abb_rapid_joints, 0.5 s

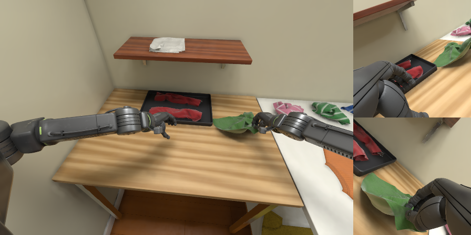R joints 80 62 -100 99 41 -36 61, 600 -290 981, 20 6 -98, 98 7 20, 0, tips 14 41 101, 18 51 105, 4 48 104, -10 45 102, -23 47 92. L joints 74 51 -89 118 40 -43 76, 514 67 1023, 6 -40 -91, -95 25 -17, 49, tips 13 -8 104, 18 -70 106, 3 -70 105, -10 -71 102, -23 -72 92. Torso joints 798. Base. Head 6 45. Camera 135 7 1471, 71 7 -70, 10 -100 0
T_ROB_R: MoveAbsJ [80.2,62.4,-99.6,99.2,40.6,-36.1,61.3], vmax, fine, tool0;
T_ROB_R: g_MoveTo 0.0;
T_ROB_R: Set_thumb [13.6,41.1,100.8];
T_ROB_R: Set_index [18.0,51.3,105.1];
T_ROB_R: Set_middle [3.6,48.1,104.3];
T_ROB_R: Set_ring [-10.1,45.1,102.2];
T_ROB_R: Set_little [-23.5,46.7,91.7];
T_ROB_L: MoveAbsJ [74.2,51.2,-89.4,118.5,39.6,-43.4,76.4], vmax, fine, tool0;
T_ROB_L: g_MoveTo 49.5;
T_ROB_L: Set_thumb [12.5,-8.3,104.1];
T_ROB_L: Set_index [17.7,-70.5,105.6];
T_ROB_L: Set_middle [3.1,-70.3,105.0];
T_ROB_L: Set_ring [-10.3,-70.7,102.3];
T_ROB_L: Set_little [-22.7,-72.3,91.7];
Set_torso [798.0];
Set_base [0.0,0.0,0.0];
Set_head [5.6,44.6];

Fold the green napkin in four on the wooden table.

T_ROB_R: MoveAbsJ [80.1,61.6,-99.7,98.0,41.1,-35.8,60.9], vmax, fine, tool0;
T_ROB_R: Set_thumb [16.1,57.8,91.4];
T_ROB_R: Set_index [16.9,35.8,99.0];
T_ROB_R: Set_middle [3.8,42.6,101.9];
T_ROB_R: Set_ring [-10.2,45.0,102.2];
T_ROB_R: Set_little [-23.4,46.6,91.7];
T_ROB_L: MoveAbsJ [74.2,50.7,-89.6,117.3,40.2,-42.8,75.9], vmax, fine, tool0;
T_ROB_L: g_MoveTo 49.4;
T_ROB_L: Set_thumb [12.6,-8.0,104.1];
T_ROB_L: Set_index [17.6,-70.7,105.6];
T_ROB_L: Set_middle [3.1,-70.2,105.0];
T_ROB_L: Set_ring [-10.3,-70.6,102.3];
T_ROB_L: Set_little [-22.7,-71.6,91.7];
Set_base [-106.2,0.0,0.0];
Set_head [5.6,44.8];
